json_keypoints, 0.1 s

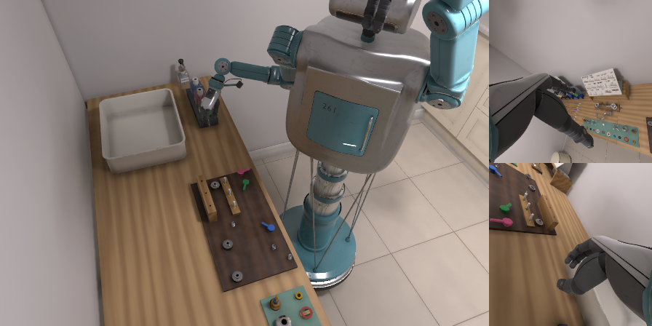R 86 -521 142, 6 -2 -100, 99 -9 6, 36, tips 16 21 124, 24 72 125, 7 72 125. L 415 60 867, 19 0 -98, -98 0 -19, 96, tips 15 12 123, 21 -106 124, 4 -106 125. Base. Camera 1007 134 1133, -59 -31 -75, -47 88 0
{"right": {"points": [79.1, -518.1, 261.4, 58.2, -518.0, 140.0, 113.6, -523.1, 143.3], "thumb": [15.6, 21.3, 124.0], "index": [23.7, 72.2, 125.4], "middle": [6.8, 71.9, 125.4]}, "left": {"points": [392.6, 59.8, 984.8, 358.0, 59.9, 856.1, 472.0, 60.0, 877.7], "thumb": [15.2, 12.0, 123.1], "index": [21.2, -105.7, 124.2], "middle": [4.1, -106.2, 125.3]}, "base": [0.0, 0.0, 0.000]}

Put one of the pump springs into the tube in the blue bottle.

{"right": {"points": [123.8, -478.7, 252.7, 103.4, -480.1, 131.2, 159.5, -478.6, 134.8], "thumb": [16.0, 20.7, 124.0], "index": [23.7, 72.3, 125.4], "middle": [6.7, 71.5, 125.4]}, "left": {"points": [392.9, 60.1, 984.8, 358.3, 60.0, 856.1, 472.2, 60.1, 877.7]}}
